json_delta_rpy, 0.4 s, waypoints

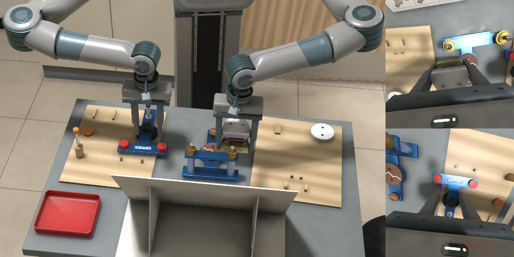R 491 -233 62, 0 0 -100, -18 -98 0, 54. L 577 5 72, 1 0 -100, -18 -98 0, 80. Base. Camera 1818 -237 1342, -72 7 -69, 9 100 1

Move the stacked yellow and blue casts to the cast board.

{"right": {"position": {"x": 11.4, "y": 94.9, "z": 13.6}, "rotation": {"roll": -0.1, "pitch": 0.2, "yaw": 0.0}}, "left": {"position": {"x": 20.3, "y": 114.6, "z": -11.6}, "rotation": {"roll": 0.1, "pitch": 0.3, "yaw": 0.1}, "grip": 0.54}}
